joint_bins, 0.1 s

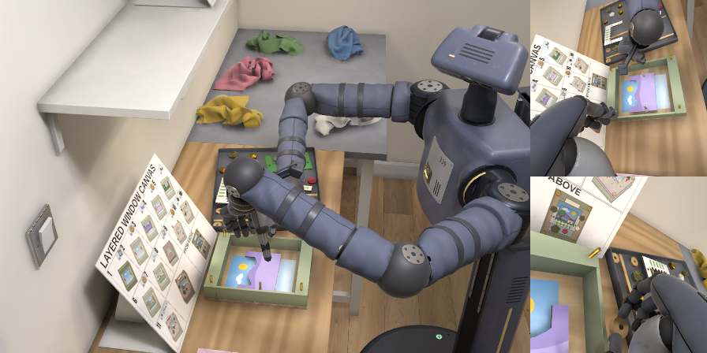R joints 87 23 -105 100 60 -104 126, 519 -138 59, -11 -9 -99, 64 -77 0, 9, tips 18 30 106, 18 63 108, 6 44 66, -10 41 60, -21 40 54. L joints 100 36 -78 71 113 -96 -35, 562 187 312, -17 20 -97, -19 95 23, 96, tips 15 12 123, 21 -106 124, 4 -106 125, -13 -107 122, -28 -104 102. Torso joints 659. Base. Camera 653 1139 1165, -9 -81 -59, -99 13 -2

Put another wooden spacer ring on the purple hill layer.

131 119 123 125 132 131 130 16 128 128 128 128 128 128 128 128 128 128 128 128 128 128 128 128 128 128 128 128 128 128 255 128 128 128 128 128 128 128 128 128 128 128 128 128 128 128 128 128 128 128
